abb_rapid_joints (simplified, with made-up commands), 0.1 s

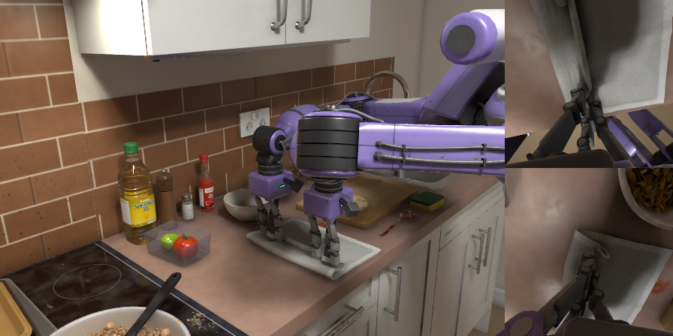R joints 64 78 -45 108 -98 87 -89, 522 -298 37, 0 0 -100, -73 -68 0, 0. L joints 115 23 -92 104 -90 72 -122, 396 -165 38, 0 0 -100, -73 -69 0, 0. Torso joints 477. Camera 551 791 562, 2 -95 -30, -100 -1 -4
T_ROB_R: MoveAbsJ [63.5,77.8,-45.2,107.6,-97.8,86.6,-89.4], v10, fine, tool0;
T_ROB_R: g_MoveTo 0.0;
T_ROB_L: MoveAbsJ [115.2,23.5,-92.0,104.0,-90.0,72.0,-122.2], v10, fine, tool0;
T_ROB_L: g_MoveTo 0.0;
Set_torso [477.3];

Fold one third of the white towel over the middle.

T_ROB_R: MoveAbsJ [63.5,77.8,-45.2,107.3,-97.8,86.6,-89.7], v20, fine, tool0;
T_ROB_R: g_MoveTo 29.0;
T_ROB_L: MoveAbsJ [114.8,23.8,-91.9,104.0,-89.8,71.8,-122.6], v20, fine, tool0;
T_ROB_L: g_MoveTo 29.1;
